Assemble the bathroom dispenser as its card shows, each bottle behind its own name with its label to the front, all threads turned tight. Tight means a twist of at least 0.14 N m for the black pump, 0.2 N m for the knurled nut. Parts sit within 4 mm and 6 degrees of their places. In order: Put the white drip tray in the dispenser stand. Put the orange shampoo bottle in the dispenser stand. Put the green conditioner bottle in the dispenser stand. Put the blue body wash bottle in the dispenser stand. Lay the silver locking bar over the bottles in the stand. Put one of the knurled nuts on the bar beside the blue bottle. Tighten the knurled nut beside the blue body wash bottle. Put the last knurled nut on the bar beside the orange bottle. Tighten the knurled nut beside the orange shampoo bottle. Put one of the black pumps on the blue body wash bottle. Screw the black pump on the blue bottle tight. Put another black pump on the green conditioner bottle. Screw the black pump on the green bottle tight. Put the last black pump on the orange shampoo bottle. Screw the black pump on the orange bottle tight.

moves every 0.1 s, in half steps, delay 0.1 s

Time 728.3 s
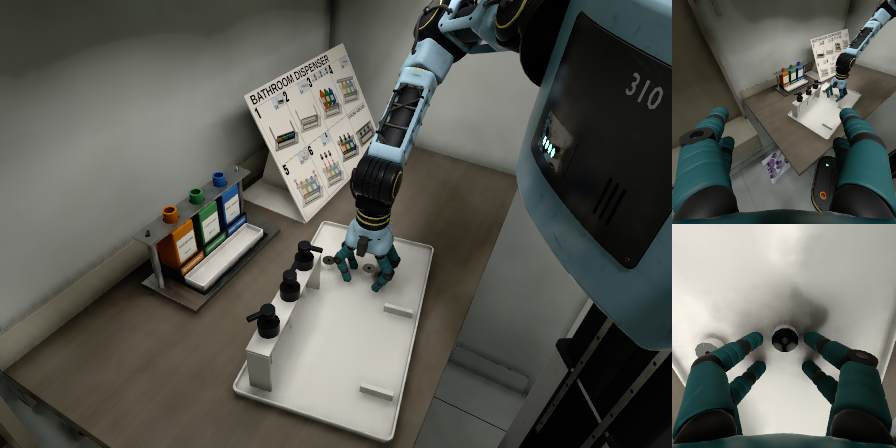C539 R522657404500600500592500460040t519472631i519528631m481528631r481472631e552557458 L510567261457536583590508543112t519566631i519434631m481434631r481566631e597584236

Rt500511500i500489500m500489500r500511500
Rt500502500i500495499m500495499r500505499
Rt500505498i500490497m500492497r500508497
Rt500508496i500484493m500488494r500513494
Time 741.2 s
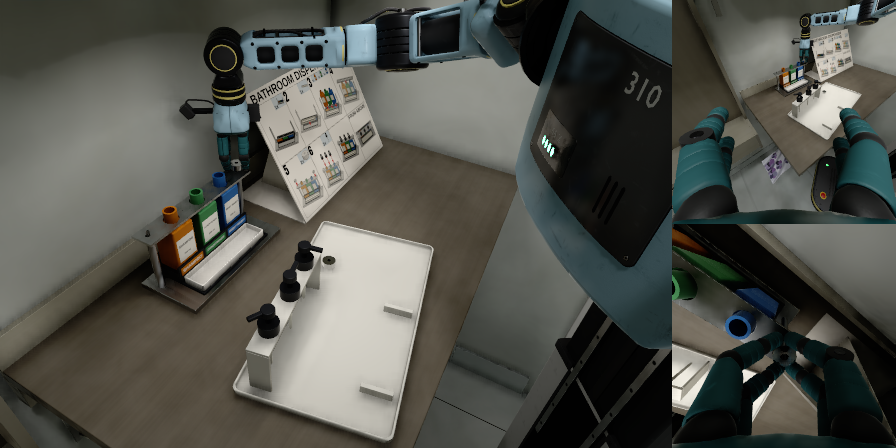C539 R455623446500600500487500599003t519490630i519509630m481510631r481492630e531561448 L510567261457536583590508543112t519566631i519434631m481434631r481566631e597584236

R501498499500500500500r500494500
Rm500501500r500498500
hold
Rr500501500
hold
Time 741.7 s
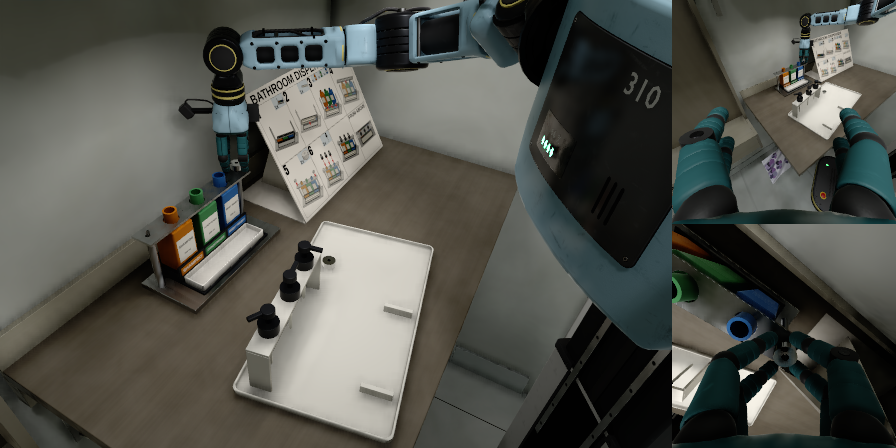C539 R455623446500600500487500599011t519486631i519513631m481513631r481485631e532561448 L510567261457536583590508543112t519566631i519434631m481434631r481566631e597584236

R503500500
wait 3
R503498500500454500500t500499500i500502500m500502500r500499500
R503498500500410500500
R503498500500376500500
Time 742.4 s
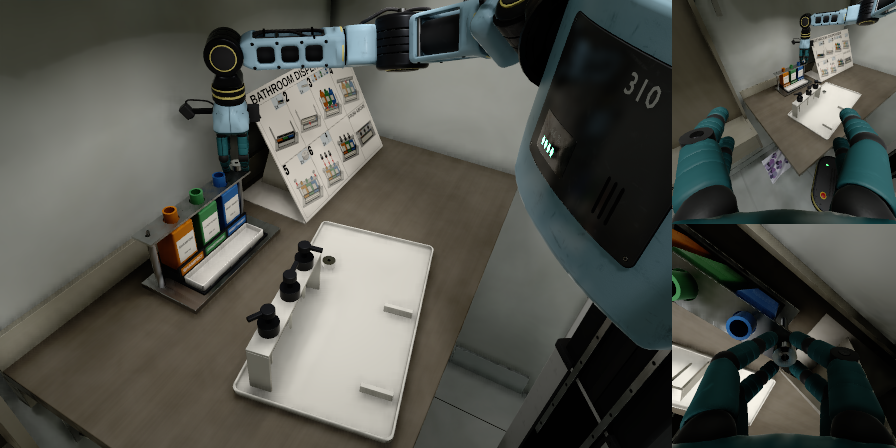C539 R455623446500600500482500598012t519486631i519514631m481514631r481486631e532561448 L510567261457536583590508543112t519566631i519434631m481434631r481566631e597584236

R501498499500362500500
R501498499500358500500
R501498499499358499500
R503498500499358499500
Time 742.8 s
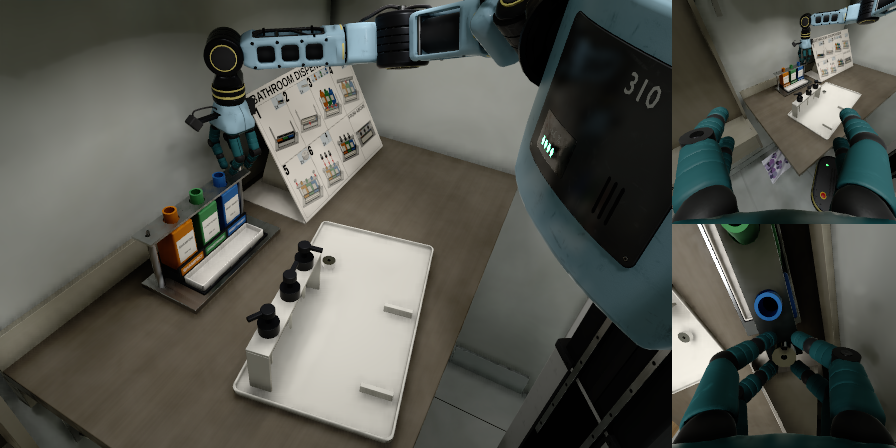C539 R455623446500600500421500561014t519485631i519515631m481515631r481485631e532560449 L510567261457536583590508543112t519566631i519434631m481434631r481566631e597584236

R503498500499358499500
R503500500500356500500
R503498500500356500500e497488503
R503498500500356500500
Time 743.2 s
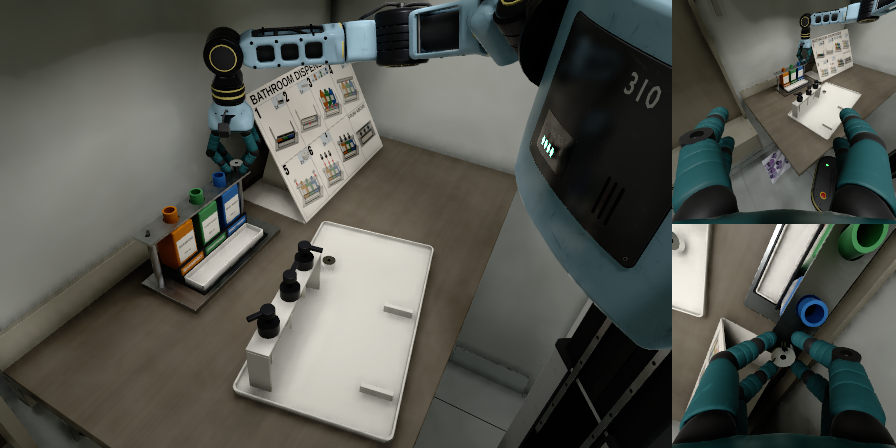C539 R455623446500600500401500485014t519485631i519515631m481515631r481485631e531559449 L510567261457536583590508543112t519566631i519434631m481434631r481566631e597584236

R503498500500358500500
R501500499499358499500
R501498499500358500500
R501500499500356500500
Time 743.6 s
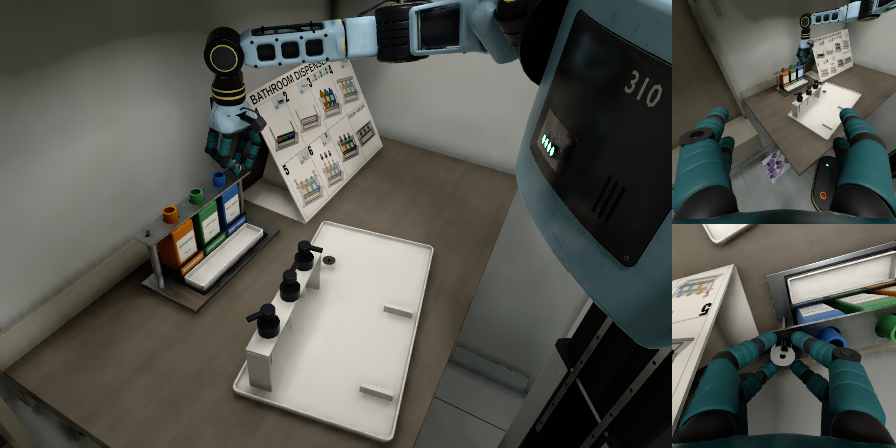C539 R455623446500600500442500418014t519485631i519515631m481515631r481485631e531557450 L510567261457536583590508543112t519566631i519434631m481434631r481566631e597584237

R503498500500356500500t500501500i500499500m500499500
R503498500500356500500t500504498i500494498m500494498r500505498
R501498501500364500500t500505500i500495500m500495500r500504500
R503498500500402500500t500505500i500495500m500496500
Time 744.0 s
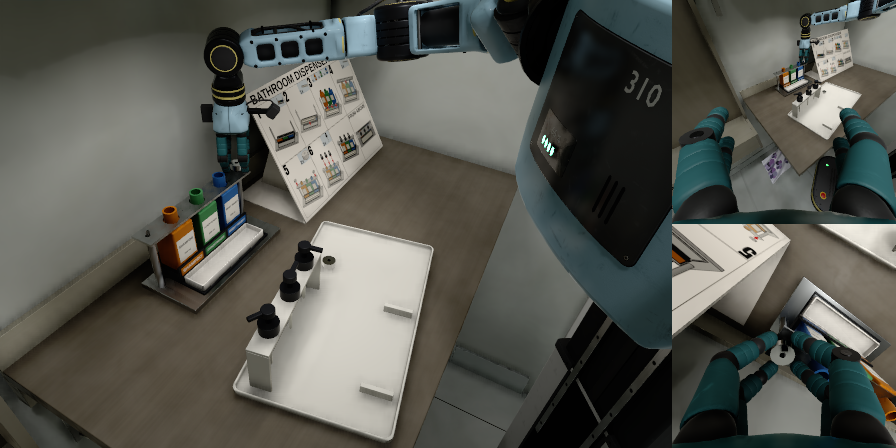C539 R455623446500600500520500402011t519486631i519514631m481514631r481486631e531556450 L510567261457536583590508543112t519566631i519434631m481434631r481566631e597584237

R503498500500446500500i500497501m500497501r500502501
Rt500505500i500496500m500496500r500503500
Rt500505500i500495500m500496500r500504500
Ri500495500m500495500r500504500
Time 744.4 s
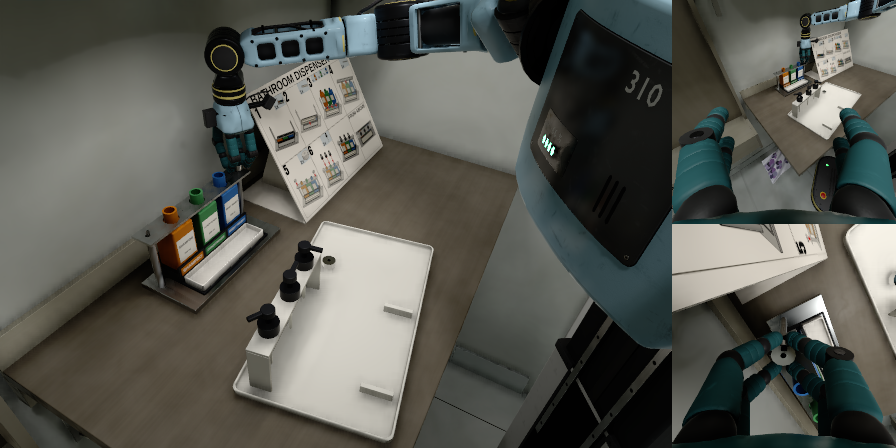C539 R456623446500600500559500419001t519492631i519509631m481509631r481490631e531556450 L510567261457536583590508543112t519566631i519434631m481434631r481566631e597584237

Ri500499500r500504500
Rt500503499i500496498m500498499r500502499
Rt500506497i500491496m500494497r500506497
R501500499t500508496i500487494m500490495r500510495
R501500499500508500500t499507497i500490495m500492496r500508496
R501498499500544500500i500489495m500492496r500508496
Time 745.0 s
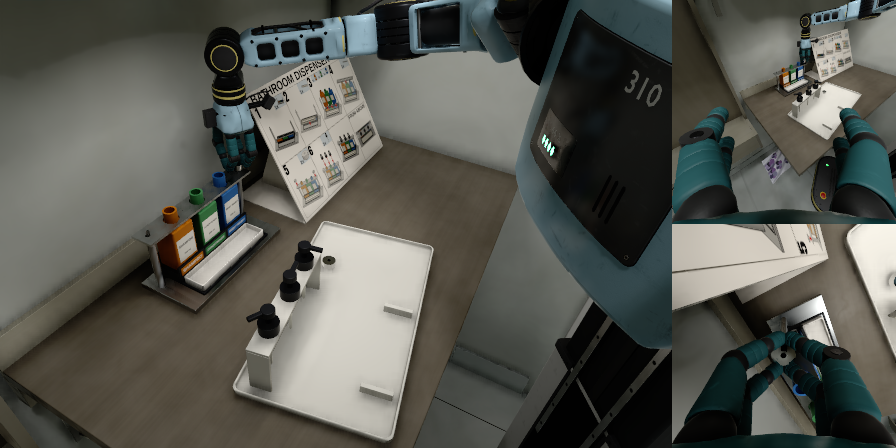C539 R455623446500600500559500419000t519495631i519507631m481505631r481493631e531556450 L510567261457536583590508543112t519566631i519434631m481434631r481566631e597584236

R501498499500588500500e497498500
R501498499500620500500t500507497r500509496
R501498499501636501500i500488495m500491496r500510496
R501498499501640501500t500509496i500487494m500489495r500511495
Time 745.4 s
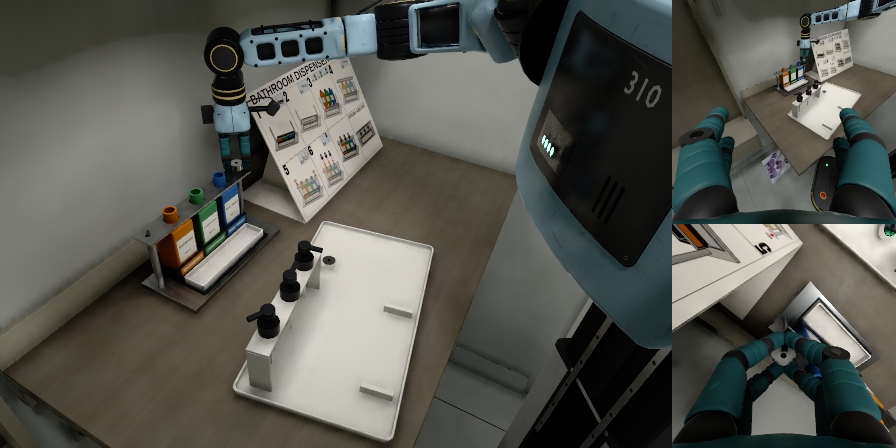C539 R455623446500600500515500401000t519496631i519505631m481505630r481493630e531556450 L510567261457536583590508543112t519566631i519434631m481434631r481566631e597584236

R501498499500642500500m500489494r500511495
R501498499500644500500t499508496i500489494
R501498499500644500500m500491495
R501498499501644501500
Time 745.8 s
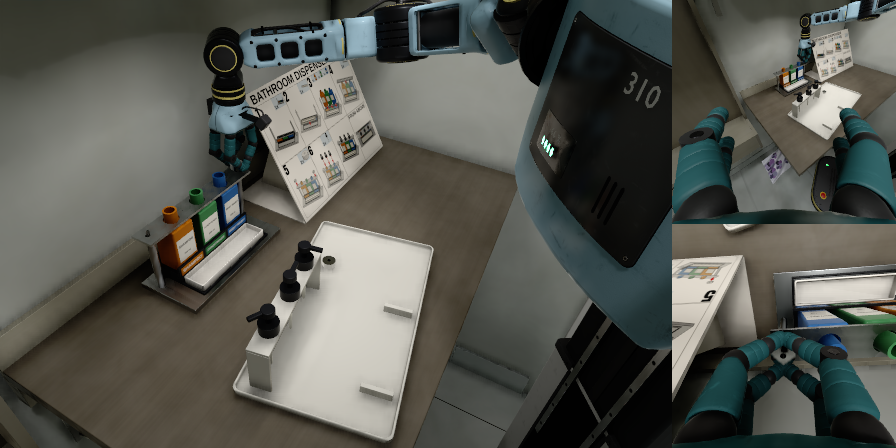C539 R455623446500600500439500420000t519496631i519503630m481503629r481496629e531557450 L510567261457536583590508543112t519566631i519434631m481434631r481566631e597584236

R501498499501644501500
R501498499501644501500i500489495e501502499
R501498499500642500500
R503498497500642500500
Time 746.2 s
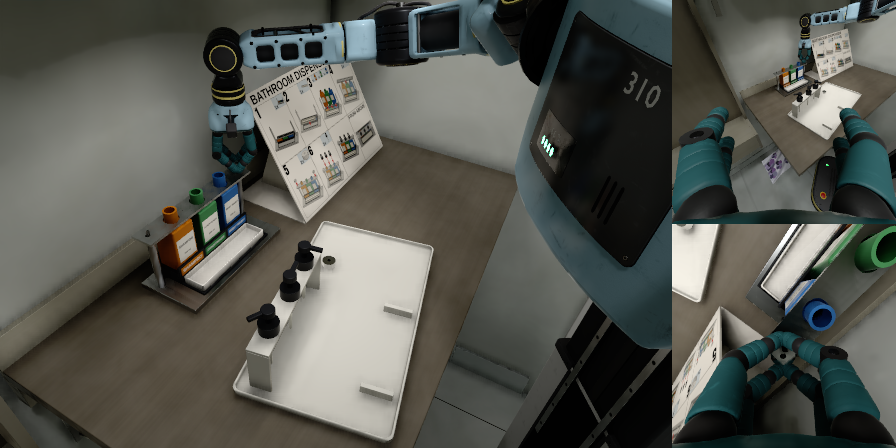C539 R455623447500600500401500489000t519496631i519503630m481503629r481496629e531559449 L510567261457536583590508543112t519566631i519434631m481434631r481566631e597584236

R503498497501642501500
R503498497501644501500
R503498497501644501500
R501498496501644501500
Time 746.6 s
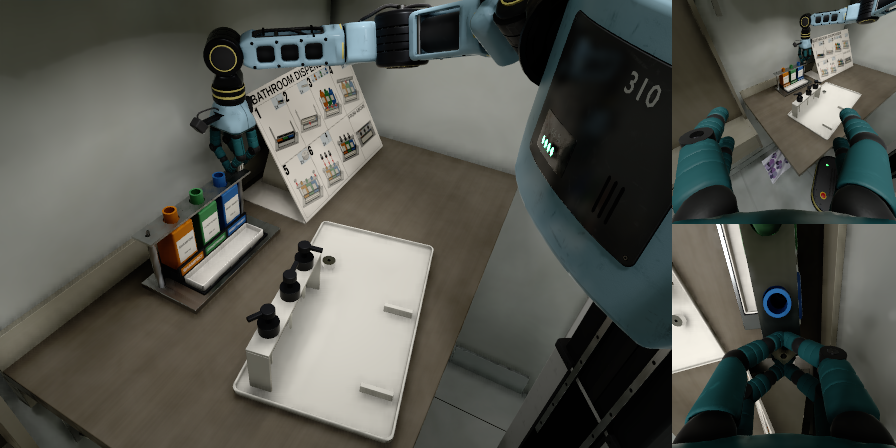C539 R455623447500600500423500564000t519496630i519503631m481503629r481497629e531559449 L510567261457536583590508543112t519566631i519434631m481434631r481566631e597584236

R500498497501636501500i500489494
R500498497500598500500t500504498i500494496m500495497r500504498
R500498497500554500500t500496500i500503499m500503500r500496501
Rt500490501i500509501m500509502r500490502
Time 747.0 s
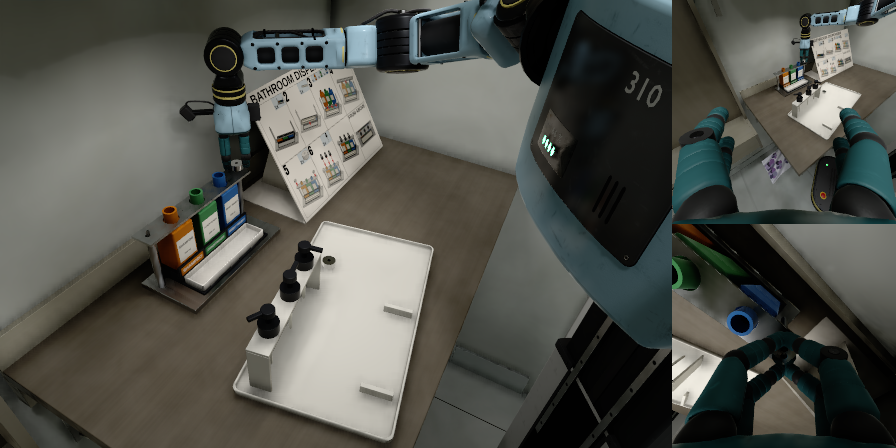C539 R455623447500600500482500598000t519497630i519504630m481504629r481497629e532561448 L510567261457536583590508543112t519566631i519434631m481434631r481566631e597584236

Rt499489501i500511502m500510502r500489502
R501498499i500510502m500510502r500489502
Rt500497500i500505500m500507501r500492501
Ri500501500r500498500
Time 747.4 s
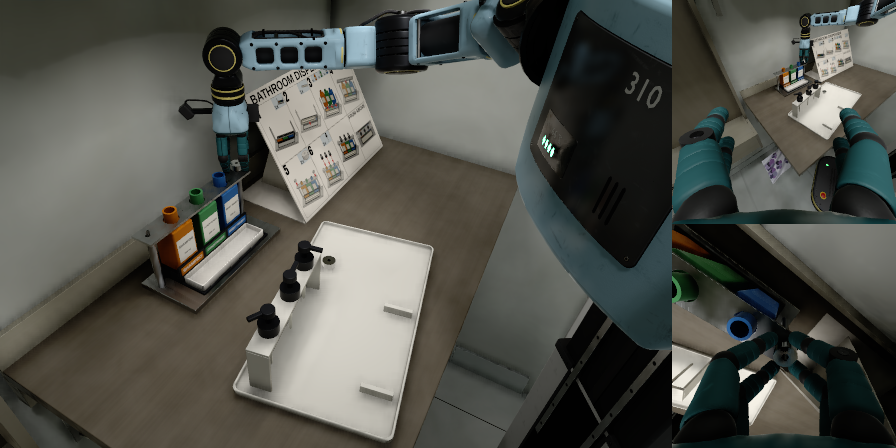C539 R455623446500600500487500599012t518486631i519514631m481514631r481486631e531562448 L510567261457536583590508543112t519566631i519434631m481434631r481566631e597584236

Rt500501500m500500499r500501500
Rm500498500
Rm500498500r500502500
Rm500498500
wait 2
R503498500500456500500t500498500i500501500m500501500r500499500e499490504
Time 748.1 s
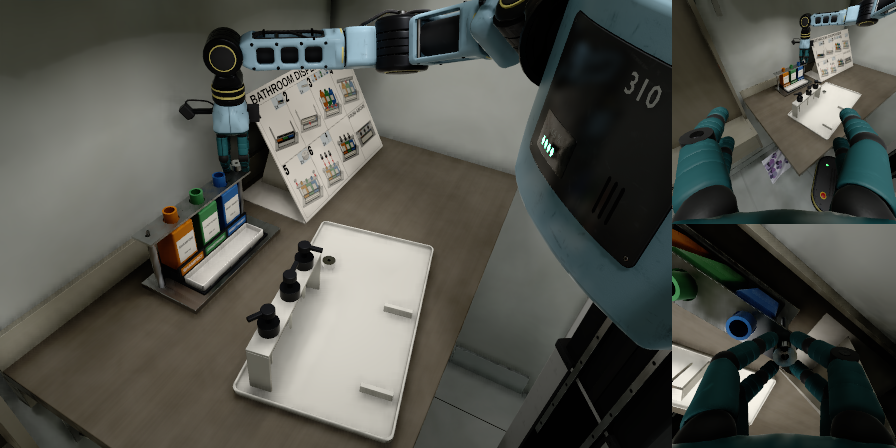C539 R455623446500600500486500599011t518487631i519514631m481514631r481486631e532562448 L510567261457536583590508543112t519566631i519434631m481434631r481566631e597584236

R503498500500412500500
R503498500500376500500
R501498499499362501500r500499500
R501500499499358501500
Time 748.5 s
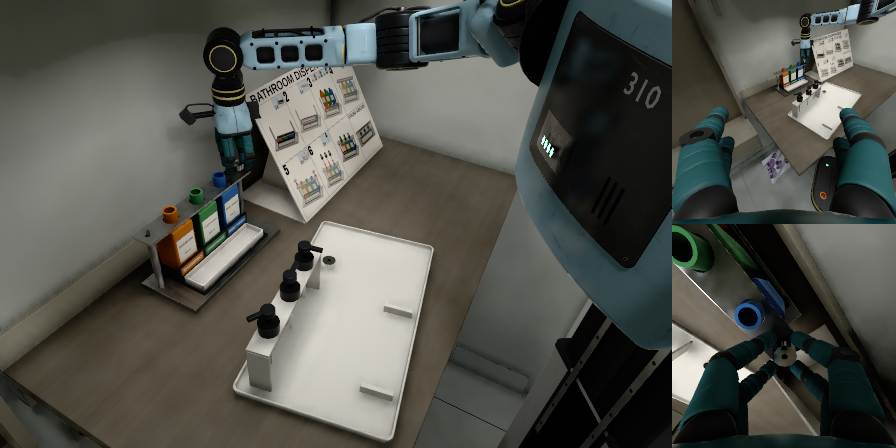C539 R455623446500600500451500587013t518485631i519515631m481515631r481486631e531560449 L510567261457536583590508543112t519566631i519434631m481434631r481566631e597584236

R503500500500358500500
R503498500500358500500
R503498500499358499500
R500498500499356499500
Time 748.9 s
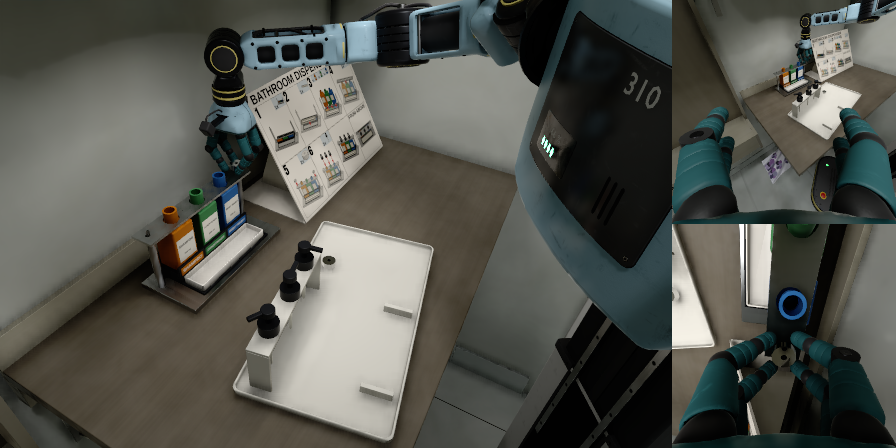C539 R455623446500600500403500525014t518485631i519515631m481515631r481485631e532559449 L510567261457536583590508543112t519566631i519434631m481434631r481566631e597584236

R500498500500356500500
R503498500500356500500
R503498500500358500500e497488503
R503498500500358500500
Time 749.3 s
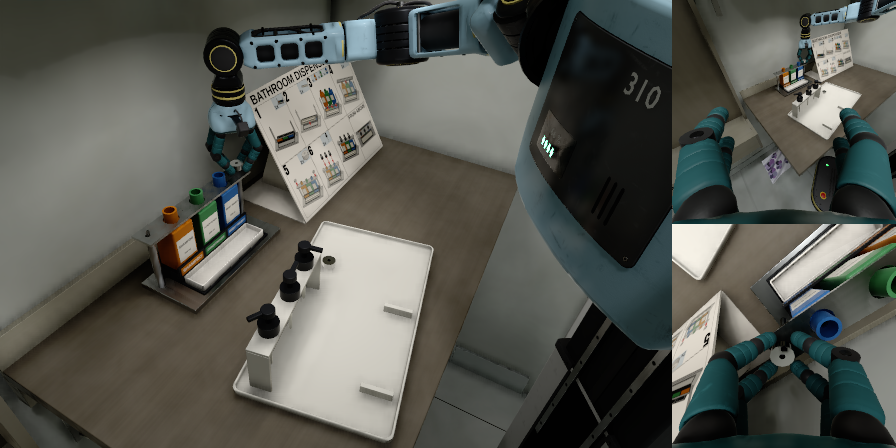C539 R455623446500600500415500447014t518485631i519515631m481515631r481485631e531558449 L510567261457536583590508543112t519566631i519434631m481434631r481566631e597584236

R501498499500358500500
R503500500500356500500
R503498500500356500500t500501500i500499500m500499500r500501500
R503498500500358500500t500504499i500494498m500494498r500506498
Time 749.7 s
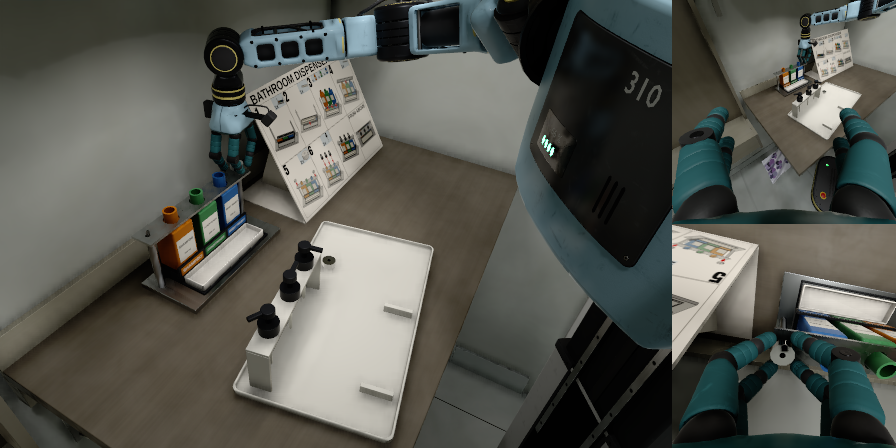C539 R455623446500600500479500402014t518485631i519515631m481515631r481485631e531557450 L510567261457536583590508543112t519566631i519434631m481434631r481566631e597584236

R503498500500364500500t500505500i500495500m500494500r500505500
R501498499500402500500i500495500m500495500r500505500
Rt500504501i500496501m500496501r500504501
Rt500498500i500495500m500495500r500505500
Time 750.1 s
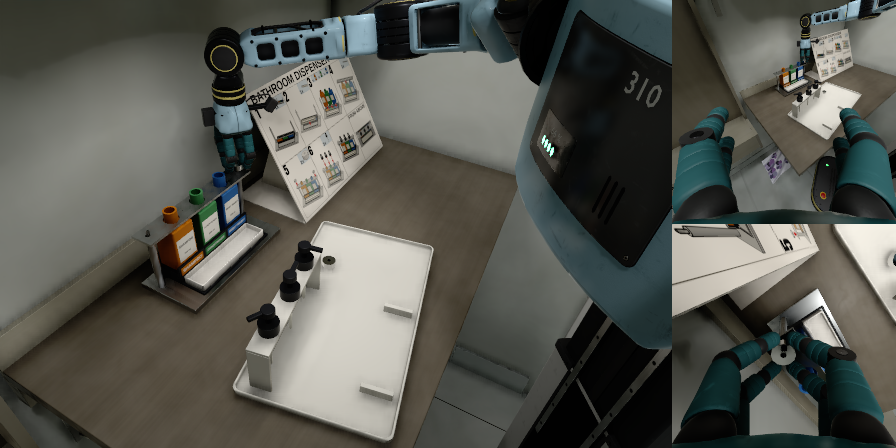C539 R455623446500600500551500414005t518489631i519510631m481510631r481490631e531556450 L510567261457536583590508543112t519566631i519434631m481434631r481566631e597584236

R501500499500494500500i500500499m500495500r500505500
Rt500504499i500495498m500496498r500503498
Rt500508498i500491496m500492496r500508496
Rt500507498i500492497m500494496r500506496
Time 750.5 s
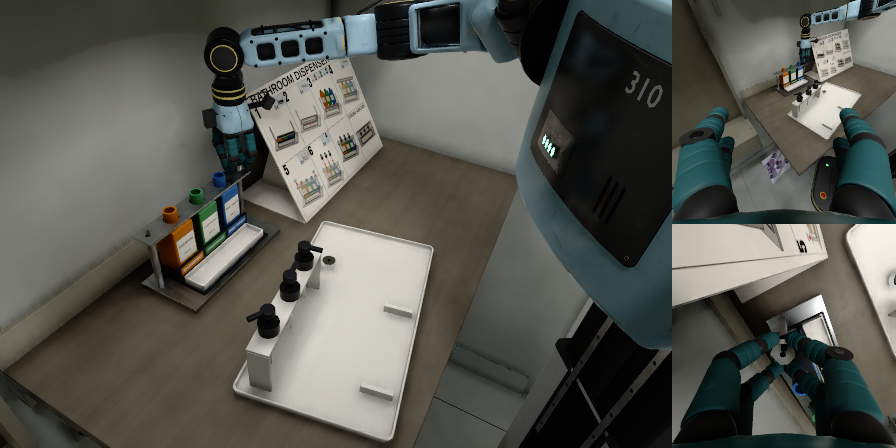C539 R455623446500600500559500419004t519488631i519509631m481506632r481493632e531556450 L510567261457536583590508543112t519566631i519434631m481434631r481566631e597584236

R503498500500508500500i500491497m500494497r500506497
R501498499500544500500t500505498i500491496m500493497r500507497
R501498499501588501500t500507498i500490496m500491496r500509496
R500498500501620501500t500507497i500489495m500490495r500510495
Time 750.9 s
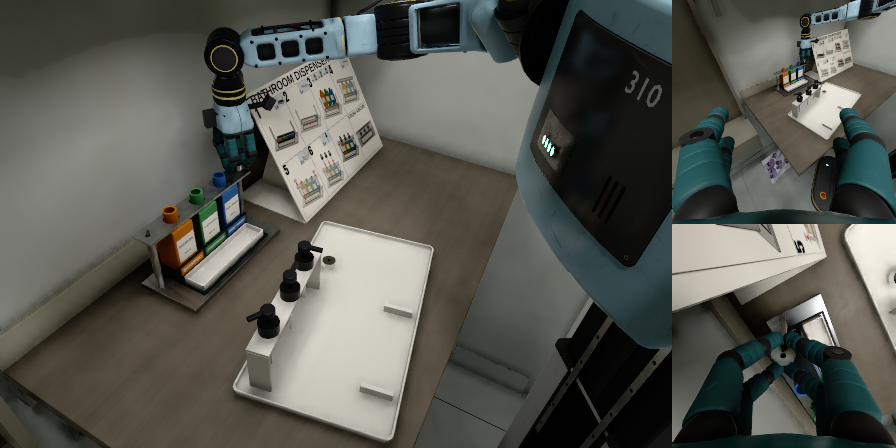C539 R455623446500600500553500416000t519492630i519507631m481506631r481493630e531556450 L510567261457536583590508543112t519566631i519434631m481434631r481566631e597584236

R500498500500636500500t500507497i500489495m500489494r500511495e499500499
R501498499500642500500m500488494r500512495
R501498499500644500500r500509496
R501498499500644500500i500492496
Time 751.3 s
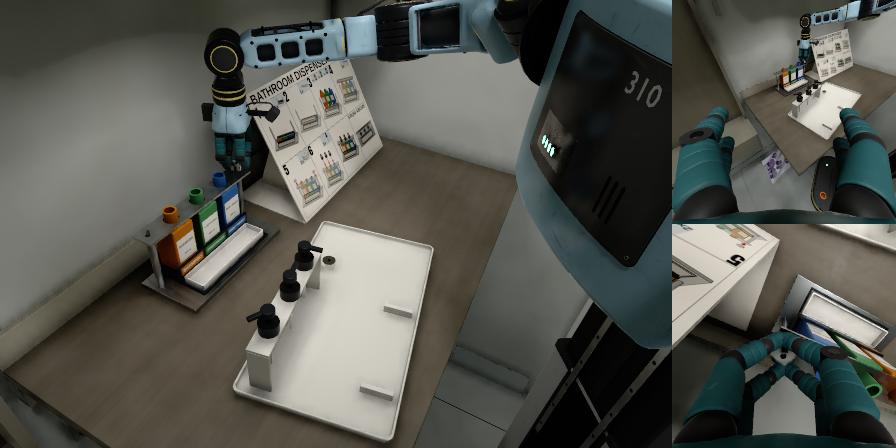C539 R455623446500600500485500401000t519495629i519502629m481504629r481497629e531557450 L510567261457536583590508543112t519566631i519434631m481434631r481566631e597584236

R501498499500642500500
R501498499500642500500
R501498499500642500500
R501498499501644501500t499506497
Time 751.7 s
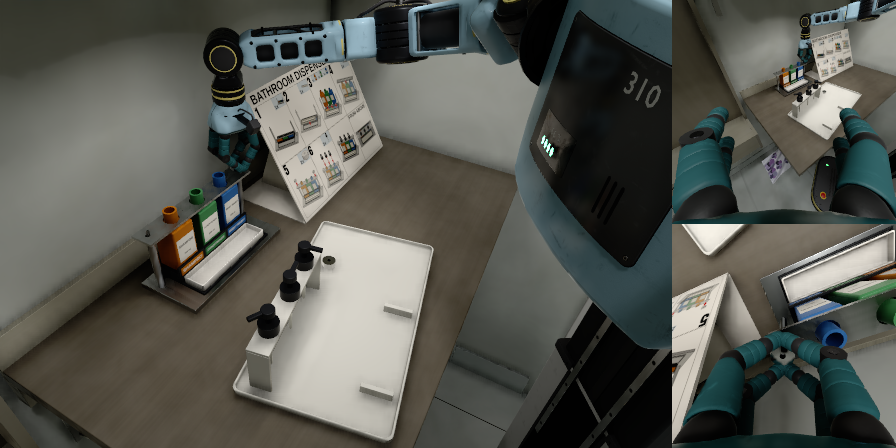C539 R455623446500600500418500442000t519494630i519502629m481504630r481497629e531558449 L510567261457536583590508543112t519566631i519434631m481434631r481566631e597584236

R503498497501644501500
R503498497501644501500e500502500
R503498497500644500500
R503498497500644500500
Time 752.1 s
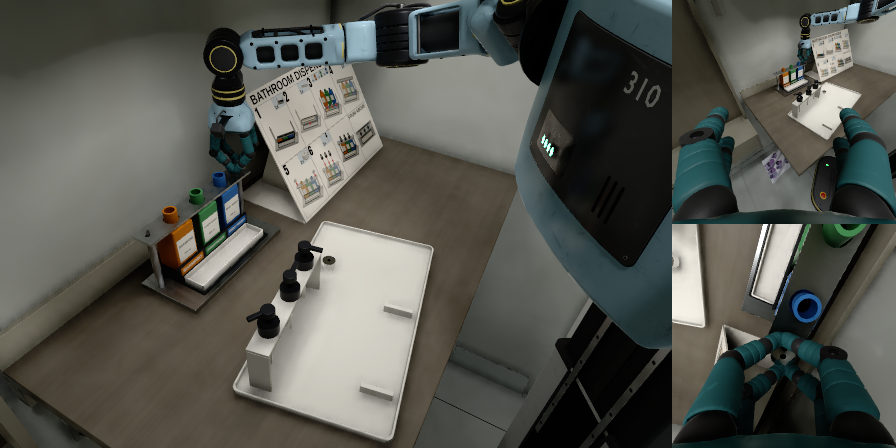C539 R455623447500600500402500519000t519494630i519502629m481504630r481497629e531559449 L510567261457536583590508543112t519566631i519434631m481434631r481566631e597584236

R503498497500642500500
R503498497501642501500
R501498496501636501500t500506498
R501498496501598501500t500503499i500496498m500494497r500504498
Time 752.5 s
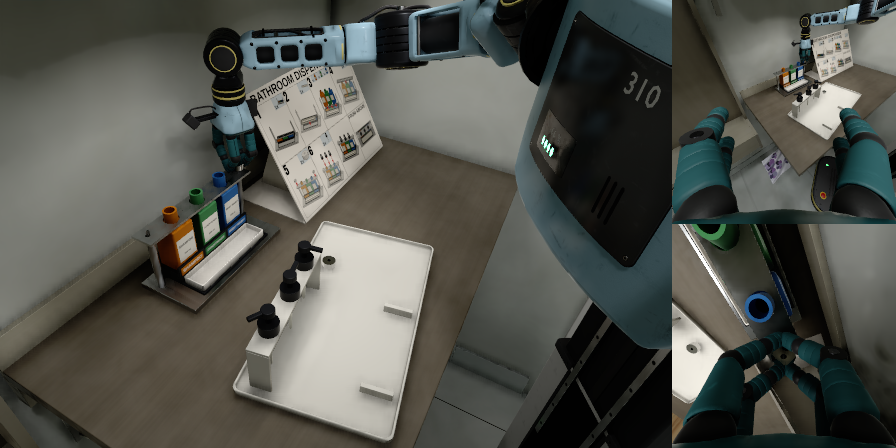C539 R455623447501600500446501584000t519495629i519502629m481505630r481497629e531560449 L510567261457536583590508543112t519566631i519434631m481434631r481566631e597584236

Rt500496500i500505500m500502499r500495500
R500498497500522500500t500492502i500510502m500508501r500490502
Rt500491502i500511502m500509501r500488502
Ri500511502m500508501r500489502
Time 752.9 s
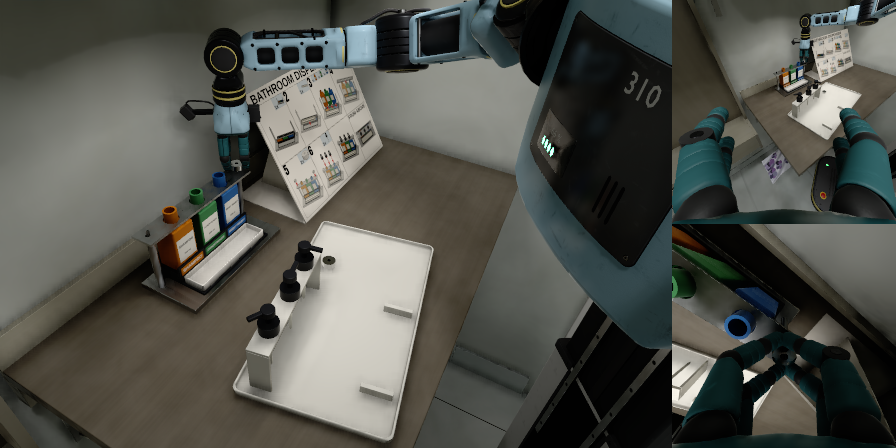C539 R455623446500600500486500599000t519492630i519506629m481507630r481494629e531561448 L510567261457536583590508543112t519566631i519434631m481434631r481566631e597584236

Ri500505501m500506501r500492502
Ri500501500m500502501r500498501
Rm500499500r500501500
Rt500501500
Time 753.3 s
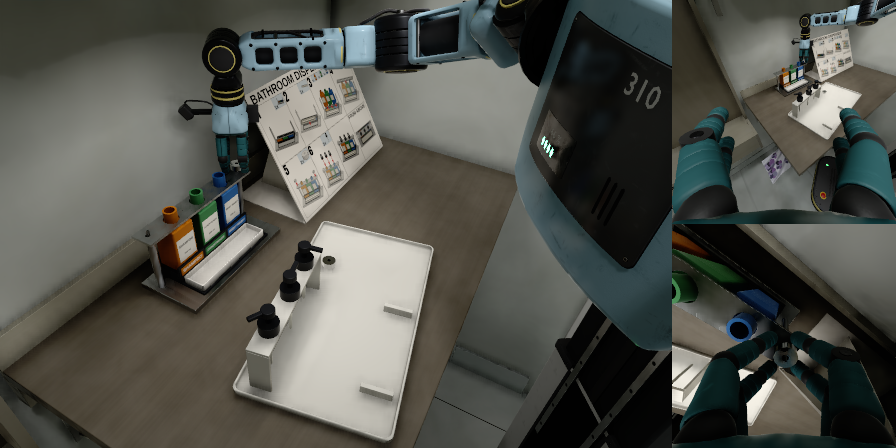C539 R455623446500600500487500599012t519486631i519515631m481515631r481484632e531561448 L510567261457536583590508543112t519566631i519434631m481434631r481566631e597584236

hold
hold
R503498500500454500500t500498500i500501500m500501500r500499500
R503498500499410501500
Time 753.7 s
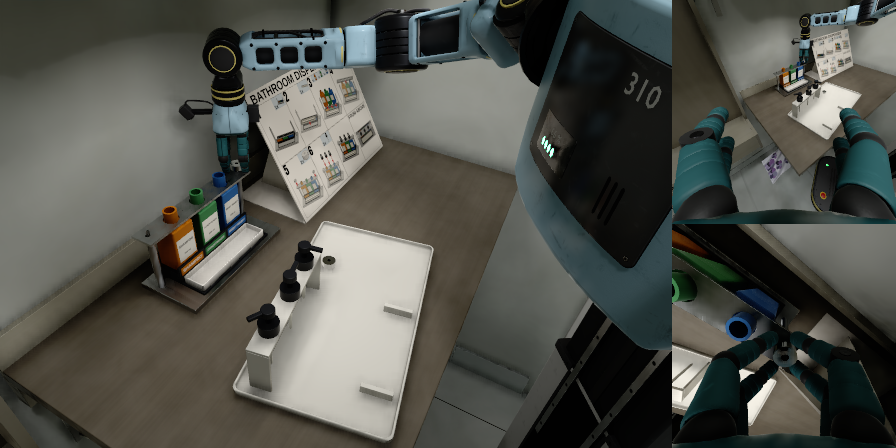C539 R455623446500600500486500599011t519487631i519514631m481514631r481486631e531561448 L510567261457536583590508543112t519566631i519434631m481434631r481566631e597584236

R503498500499376501500
R503498500500364500500
R503498500500358500500
R501498499500356500500e496486504
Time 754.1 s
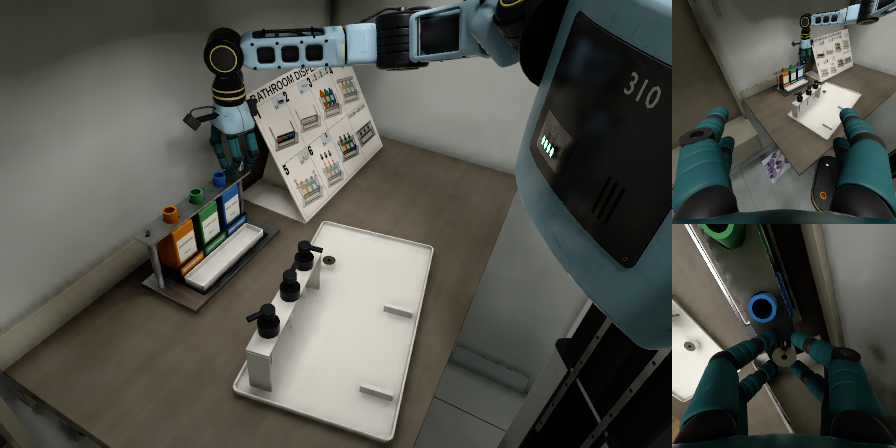C539 R455623446500600500428500569014t519485631i519515631m481515631r481485631e532560449 L510567261457536583590508543112t519566631i519434631m481434631r481566631e597584236

R501500499500356500500
R503500500499358499500
R503498500499358499500
R503498500499358499500
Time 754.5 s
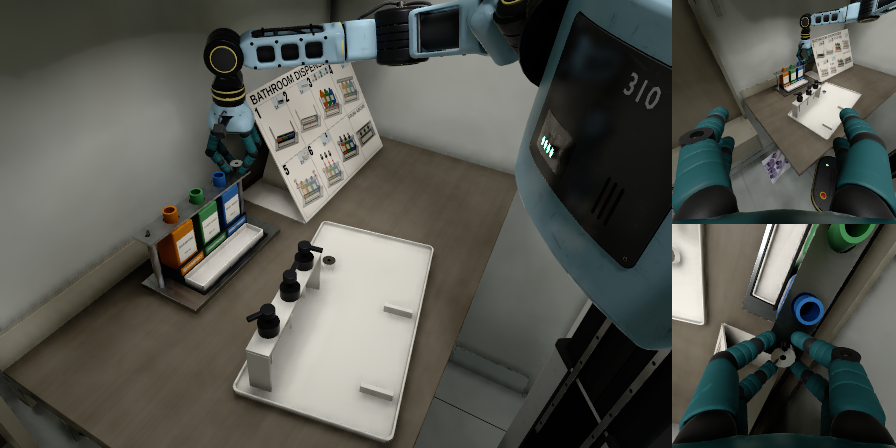C539 R455623446500600500400500495014t519485631i519515631m481515631r481485631e531558449 L510567261457536583590508543112t519566631i519434631m481434631r481566631e597585236

R503498500500358500500
R501498499500356500500
R501498499500356500500
R501498499500356500500
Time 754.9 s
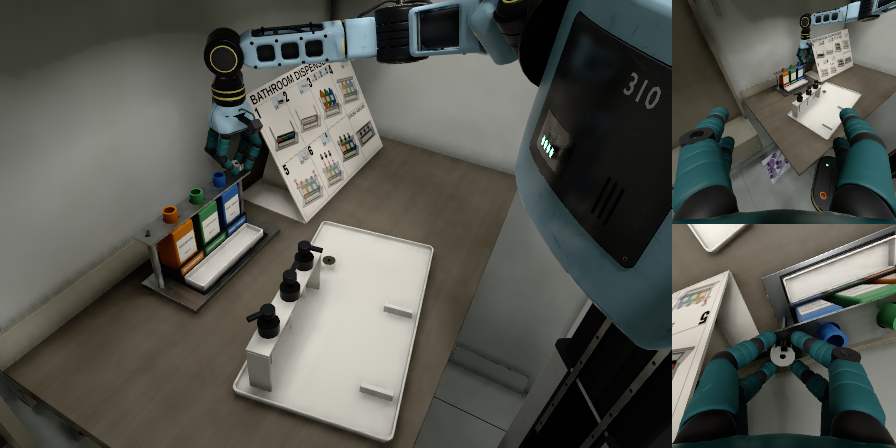C539 R455623446500600500435500424014t519485631i519515631m481515631r481485631e531558450 L510567261457536583590508543112t519566631i519434631m481434631r481566631e597585236

R503500500500358500500
R503500500500358500500t500501500i500499500m500499500r500502500
R503498500500358500500t500505498i500493498m500494498r500507498
R503498500500364500500t500505500i500495500m500495500r500505500e496490502
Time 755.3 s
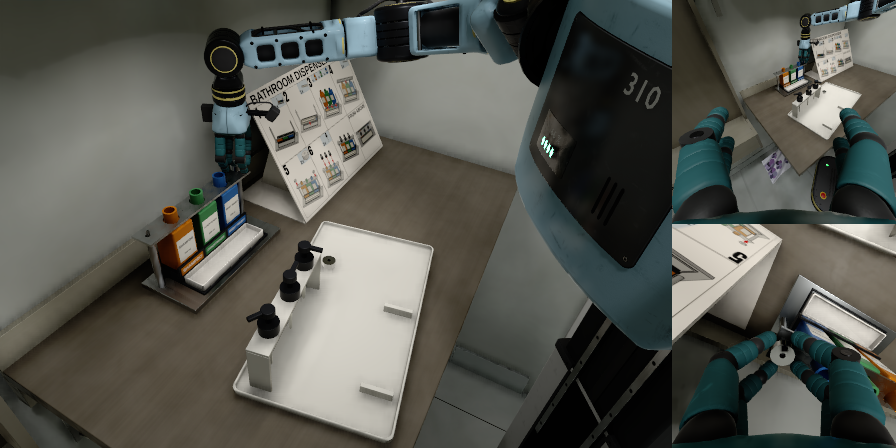C539 R455623446500600500509500400013t519485631i519515631m481515631r481485631e531557450 L510567261457536583590508543112t519566631i519434631m481434631r481566631e597585236

R503498500500402500500t500505500i500495500m500496500r500505500
R501498501500444500500t500503501i500497501m500497501r500504501
Rt499505500i500496500m500496500r500505500
Rt499505500i500495500m500495500r500505500
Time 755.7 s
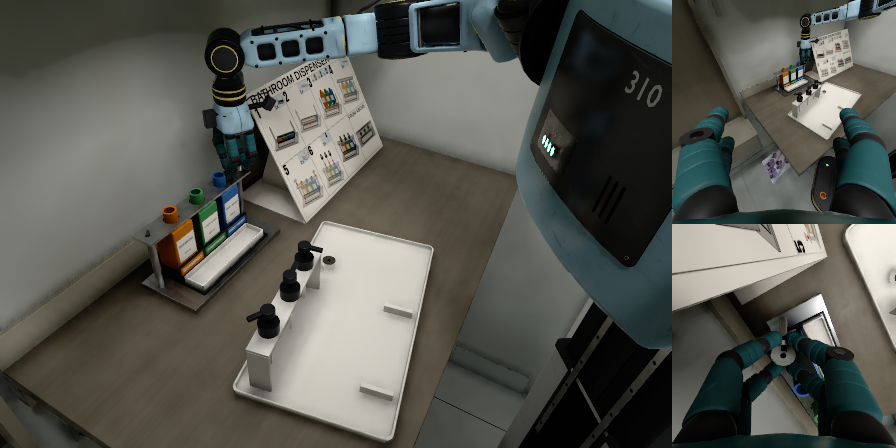C539 R455623446500600500558500419002t519491631i519509631m481509631r481491631e531556450 L510567261457536583590508543112t519566631i519434631m481434631r481566631e597584236

Rt500503500i500499500m500497500r500502500
Rt500503498i500494497m500495498r500506497
Rt500506496i500489494m500491495r500511494
R501500499500508500500t500508496i500486493m500488494r500513493
R501498499500546500500m500489494
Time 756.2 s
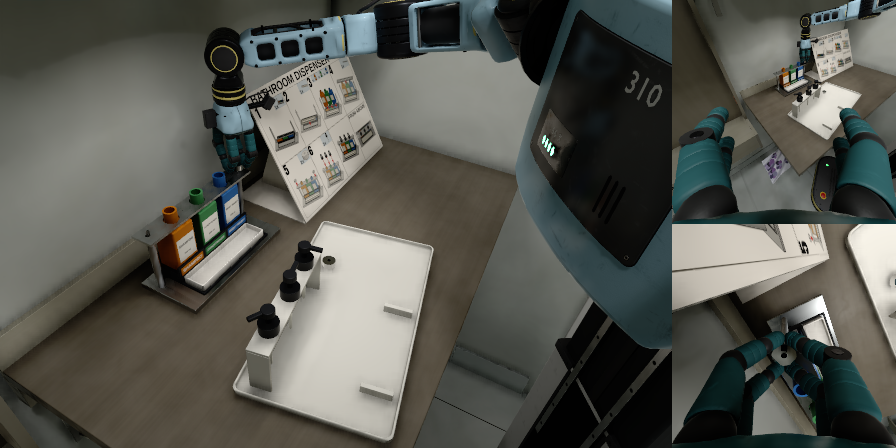C539 R455623447500600500559500419000t519494631i519508631m481507631r481494631e531556450 L510567261457536583590508543112t519566631i519434631m481434631r481566631e597584236

R501498499500588500500t499506498i500488495r500511495
R501498499500622500500t499506497i500487494m500489495r500512494
R501498499500636500500
R500498497501642501500t500506497r500510495
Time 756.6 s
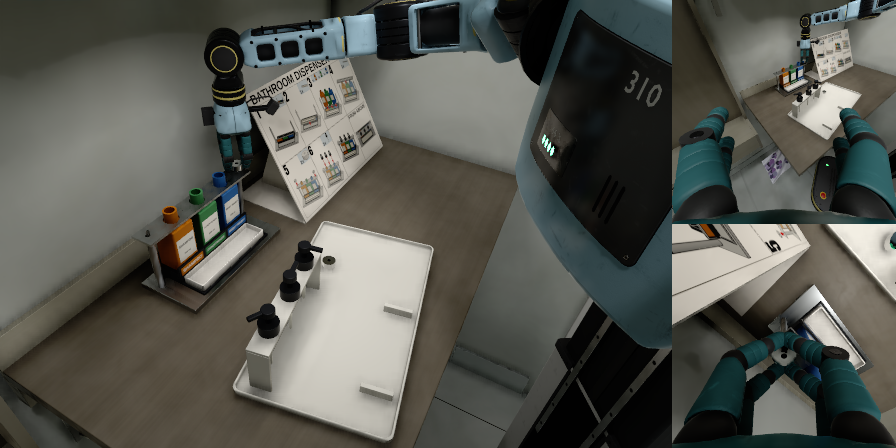C539 R455623447500600500525500403000t519496630i519503630m481504629r481497629e531556450 L510567261457536583590508543112t519566631i519434631m481434631r481566631e597584236

R500498497501642501500m500490495
R500498497500642500500e499502499
R501498499500644500500
R501498499500644500500
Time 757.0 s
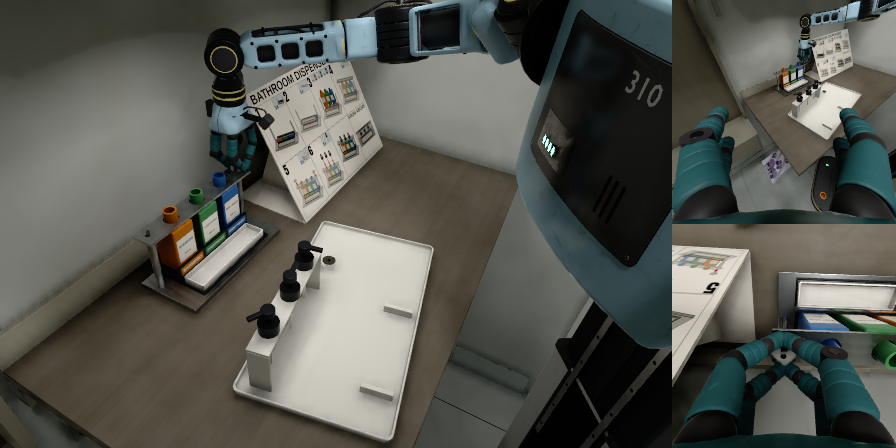C539 R455623447500600500448500415000t519496630i519503629m481504629r481497630e531557449 L510567261457536583590508543112t519566631i519434631m481434631r481566631e597584236

R501498499500644500500
R503498497500642500500
R503498497501642501500
R503498497501644501500
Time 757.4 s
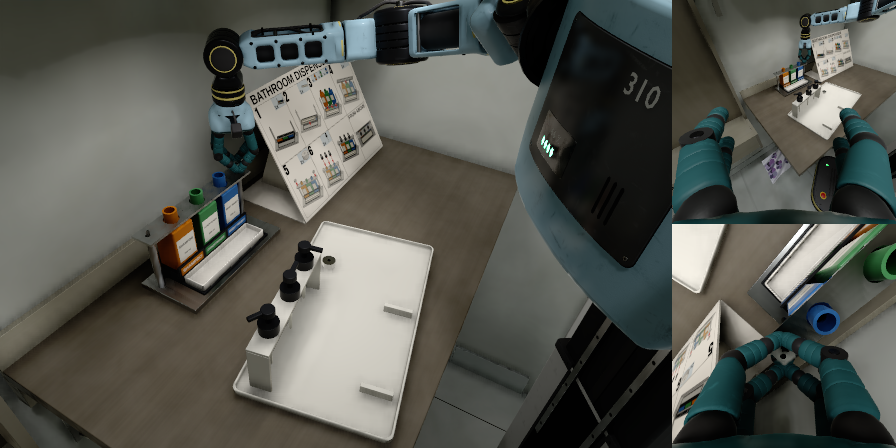C539 R455623447501600500402500479000t519495630i519503629m481504629r481498630e531558449 L510567261457536583590508543112t519566631i519434631m481434631r481566631e597584236

R503498497501644501500
R503498497500644500500
R500498497500642500500e498504496
R500498497501642501500
